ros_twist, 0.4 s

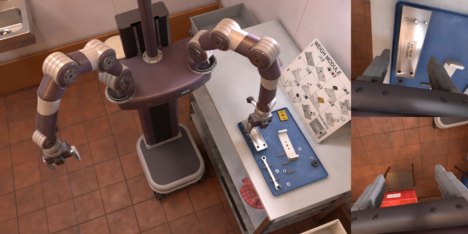R 239 -499 243, 0 0 -100, 0 100 0, 94. L 343 351 98, -1 -1 -100, 5 100 -1, 72. Base. Camera 909 -224 1496, -48 15 -87, 37 93 -4

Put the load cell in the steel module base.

right_twist: {linear: {x: 0.000, y: 0.000, z: 0.000}, angular: {x: 0.00, y: 0.00, z: 0.00}}
right_gripper: {position: 0.094}
left_twist: {linear: {x: 0.000, y: 0.001, z: -0.019}, angular: {x: 0.00, y: 0.00, z: 0.00}}
left_gripper: {position: 0.072}
cmd_vel: {linear: {x: 0.000, y: 0.000}, angular: {z: 0.000}}
